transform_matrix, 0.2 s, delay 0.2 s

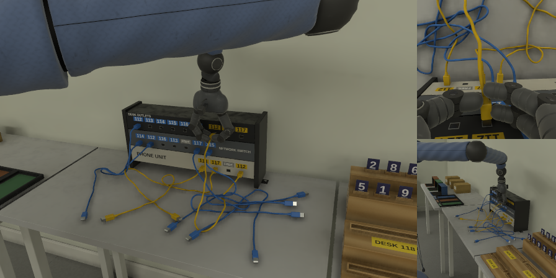R 787 -363 180, 12 7 -99, 13 99 9, 4, tips 0 -16 158, 15 5 160, -15 16 161. Base. Camera -197 -680 624, 87 29 -39, 30 -95 -4
matrix: -0.984 0.132 0.122 0.787 0.141 0.987 0.074 -0.363 -0.110 0.090 -0.990 0.180; gripper: 0.004; thumb: 0.000 -0.016 0.158; index: 0.015 0.005 0.160; middle: -0.015 0.016 0.161
base: 0.000 0.000 0.000

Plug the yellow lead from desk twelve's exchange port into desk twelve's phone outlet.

matrix: -0.985 0.113 0.128 0.795 0.124 0.989 0.076 -0.363 -0.118 0.090 -0.989 0.180; gripper: 0.000; thumb: 0.000 -0.001 0.149; index: 0.015 -0.008 0.153; middle: -0.015 0.000 0.153
